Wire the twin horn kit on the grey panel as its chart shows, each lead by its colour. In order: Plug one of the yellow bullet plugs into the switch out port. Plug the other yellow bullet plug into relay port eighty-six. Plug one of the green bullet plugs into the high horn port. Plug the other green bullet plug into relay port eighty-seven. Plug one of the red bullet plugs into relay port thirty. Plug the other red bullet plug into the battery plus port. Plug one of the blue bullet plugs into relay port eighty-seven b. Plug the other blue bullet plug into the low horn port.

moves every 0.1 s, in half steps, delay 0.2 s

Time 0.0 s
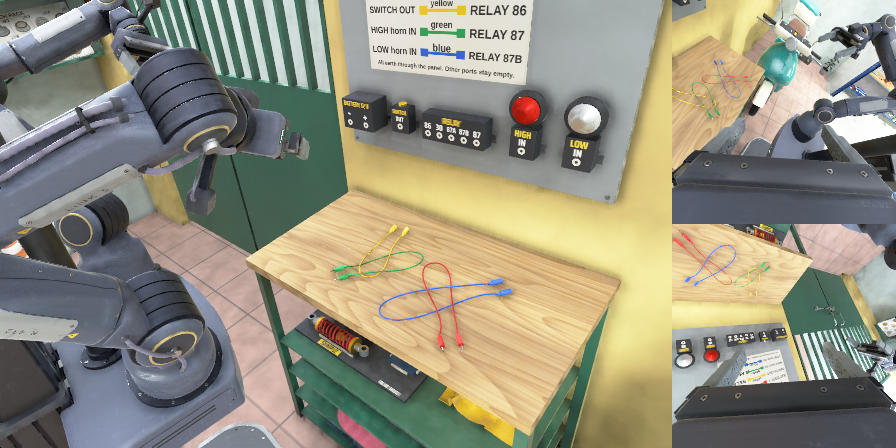C533 R466561396505554584404479519110e392550325 L407558481553558438453459422110e315544473

hold
B505500503
B518501511
B533502521
B546504530
B551504533
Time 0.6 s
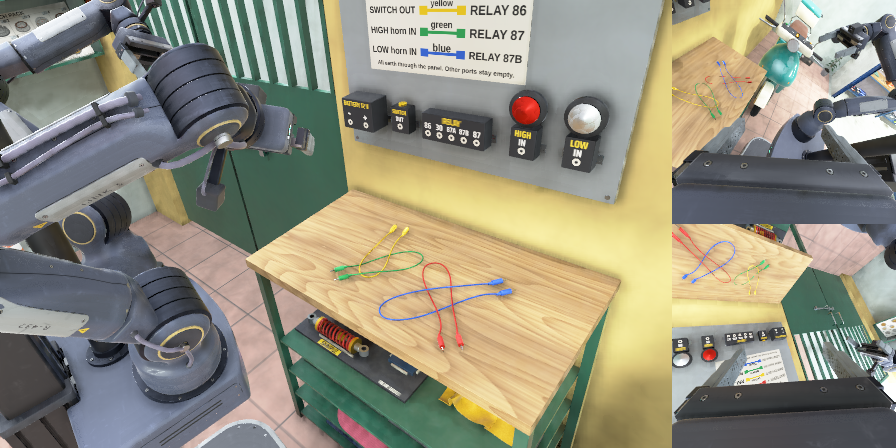C533 R469561401503554584404479517110e395550327 L409558484554558439455459421110e316544474

B551504533
B542503527
B529502519
hold
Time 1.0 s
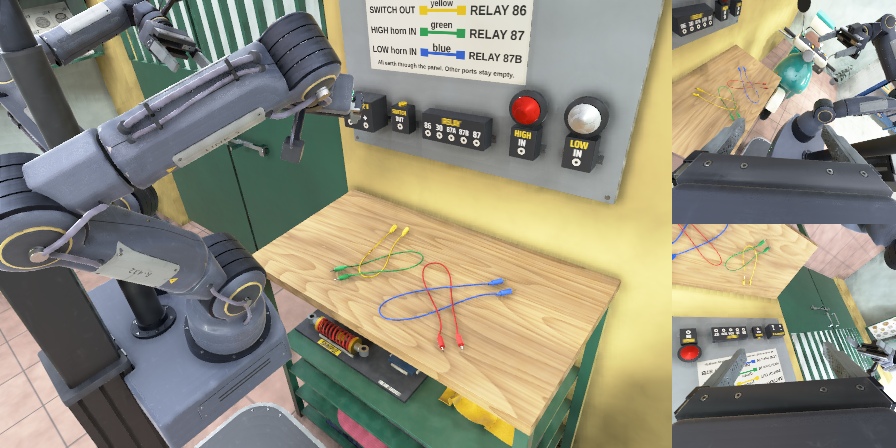C533 R486561426495555584403479508110e417550344 L417558503560558444463458417110e325544483

hold
hold
hold
hold
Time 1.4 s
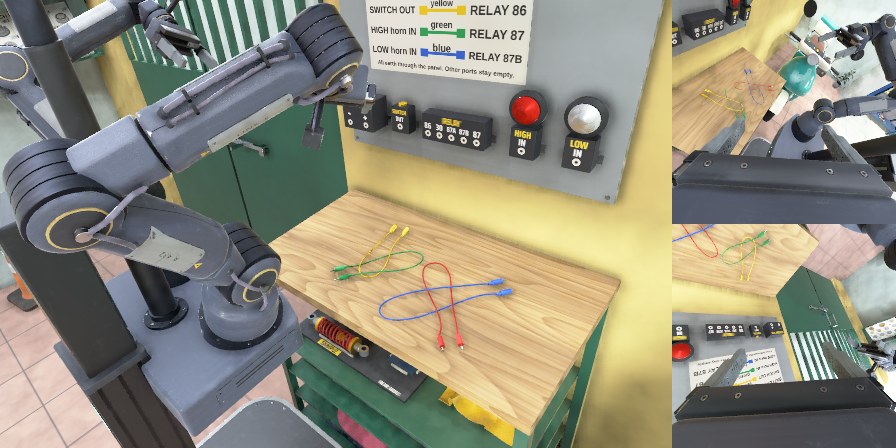C533 R488561431493554584402479506110e425550350 L418558507561558446465459416110e328544486

hold
hold
R500506504500494496460
R501514512498488490460
R503520517497482483460
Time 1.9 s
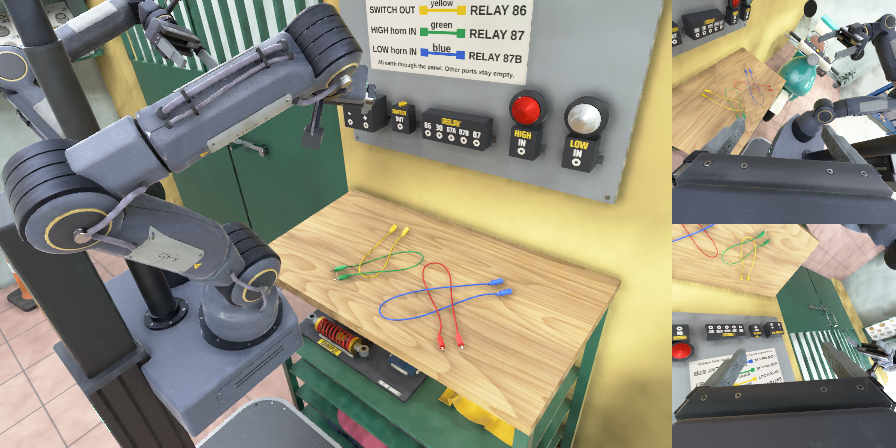C533 R488561431493554584402479506110e425550350 L418558507561558446465459416110e328544486

R504524520497478479500 L500502500
R504528522496476476460
R505528525495474475460
R504530527495474475460
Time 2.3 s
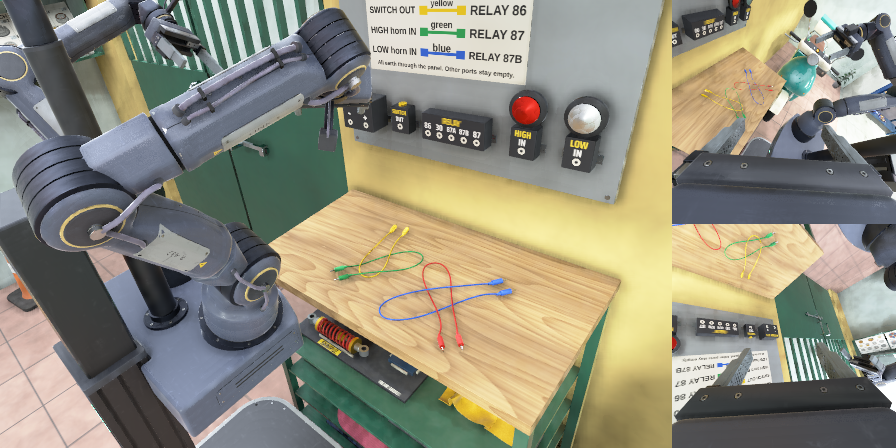C533 R489565435489557582401490493085e429549350 L418558507561558446465459416110e328544486

R505534530496472476460
R507538530496472473472
R508540533496472473500
R507540535497472474500
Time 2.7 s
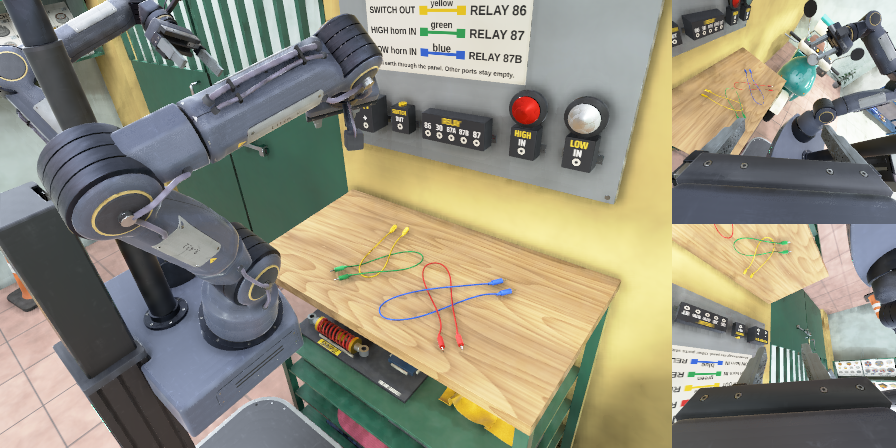C533 R490571441484562577404508474042e436547351 L418558507561558446465459416110e328544486

R508542538495472475500
R509544540495474475500
R510548543496472473500
R510548543497474474500
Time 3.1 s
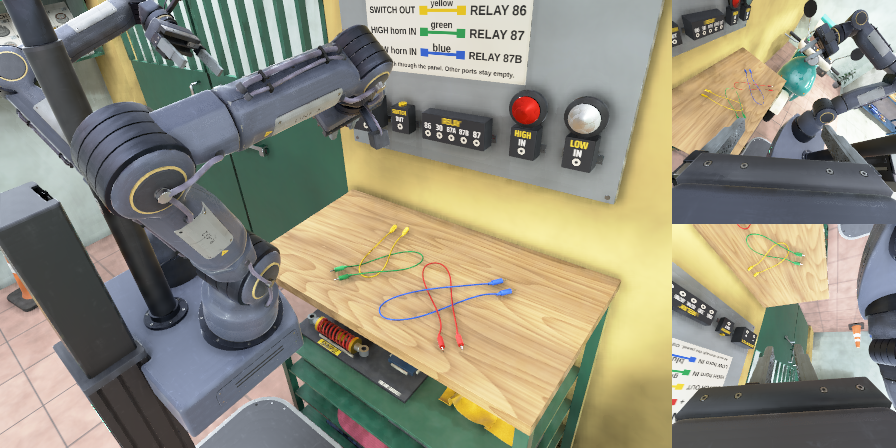C533 R492580448481568571415524454028e445544355 L418558507561558446465459416110e328544486

R510550543497474474500
R512552544496472473500
R513552547495474475500
R513554549496474476500
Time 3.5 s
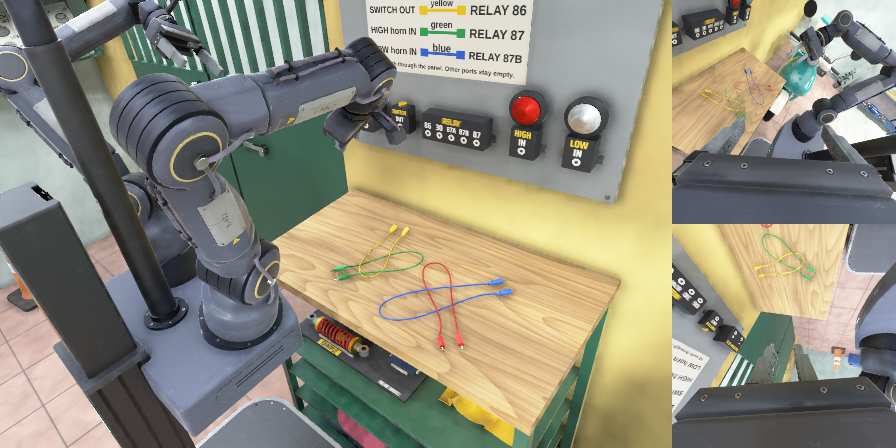C533 R494591458481574565432538437028e453540362 L418558507561558446465459416110e328544486

R512554548497472474500
R513556549496472473500
R513558549496472473500
R513556549497474474500
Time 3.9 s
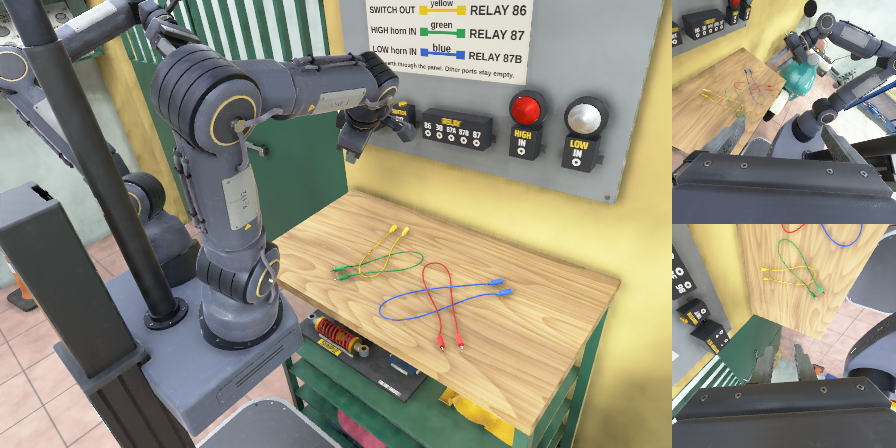C533 R497602468483579559455547424028e461536374 L418558507561558446465459416110e328544486

R512556551497474474500
R514558552496472473500
R515558550496472473500
R513558549497472474500
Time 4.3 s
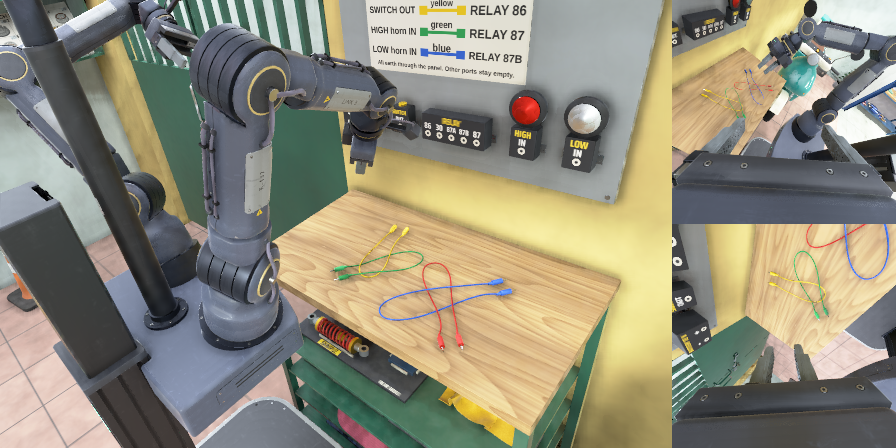C533 R500614479487584553481550416028e468535388 L418558507561558446465459416110e328544486

R513556549497474474500
R515558550496474473500
R513556549497474474500
R514556547497472474500
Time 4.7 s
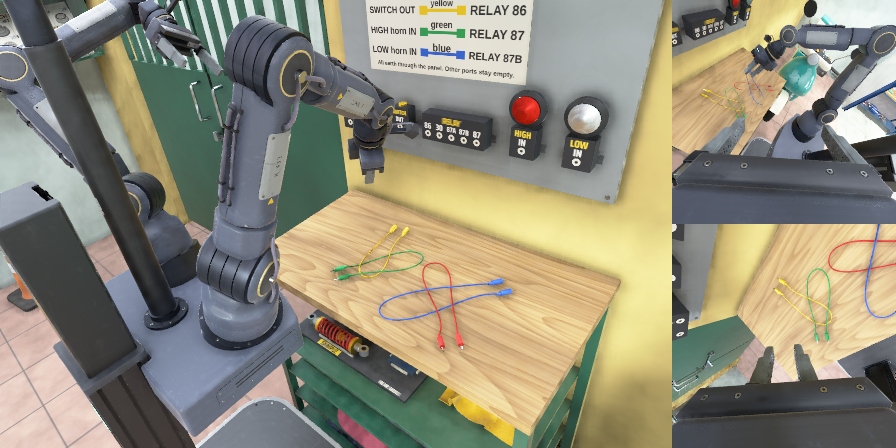C533 R503627490493588548509548413028e474536403 L418558507561558446465459416110e328544486

R515554546495472475500
R515552546495474475500
R513554545497474474500
R514552543497472474500
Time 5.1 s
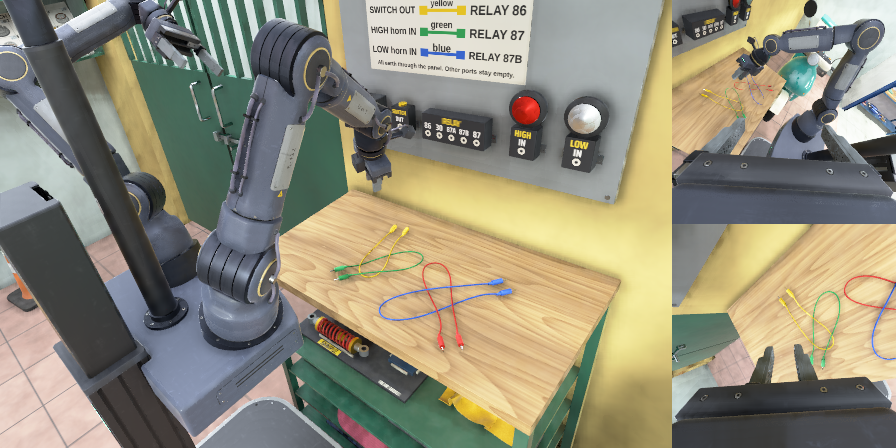C533 R506639501500590544536541416028e479540418 L418558507561558446465459416110e328544486

R513550542497472474500
R513550542496472473500
R513550540496472473500
R513546538497474474500
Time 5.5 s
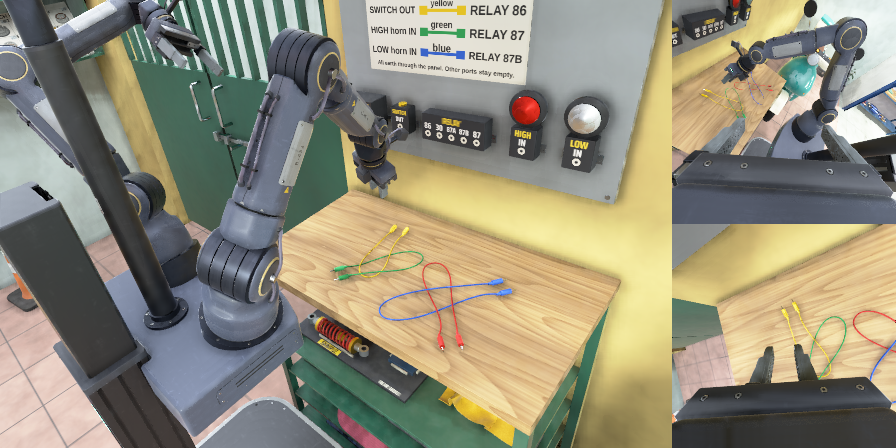C533 R509650511509590542559530425028e482546432 L418558507561558446465459416110e328544486

R511548537497474474500
R513552538497472474500
R513558540497474474500
R513562540496480480500
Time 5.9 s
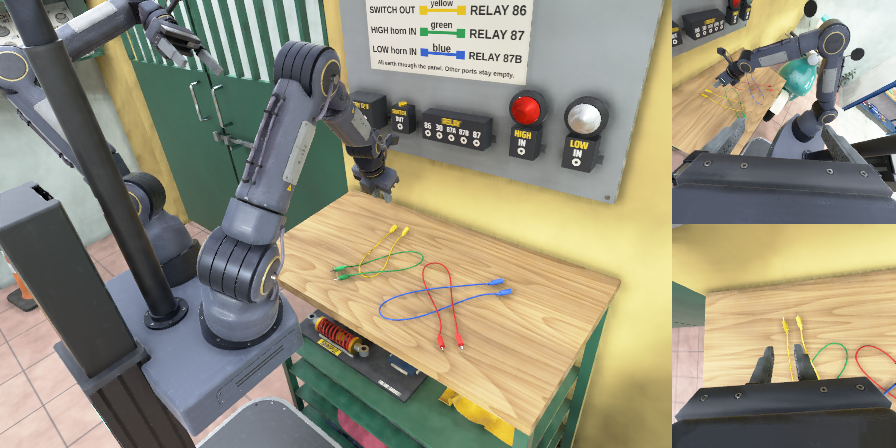C533 R512661520517589542577514438028e481552445 L418558507561558446465459416110e328544486

R513564538498486486500
R512554526
R506542514501498498500
R504522506
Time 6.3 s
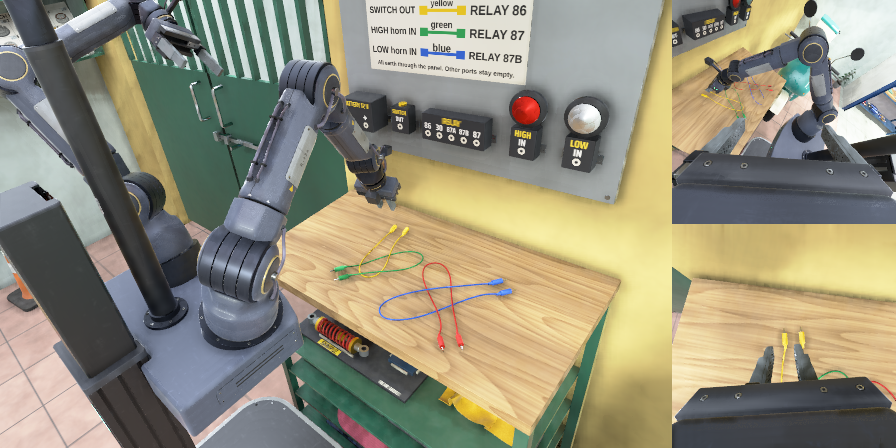C533 R515674528523587543587501452028e480563457 L418558507561558446465459416110e328544486

hold
R498500499
hold
hold
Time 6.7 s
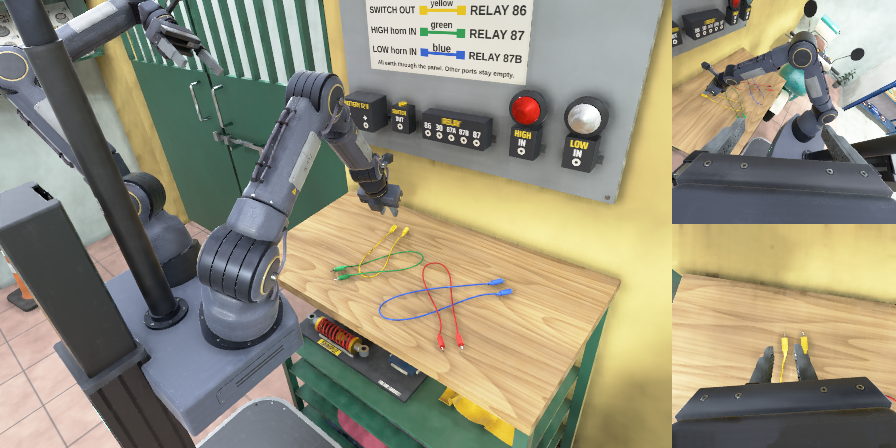C533 R516680531524587544588500452028e481568461 L418558507561558446465458416110e328544486

hold
R503522504
R505544507500502500500
R507556508500504500500
R507552508501506498500
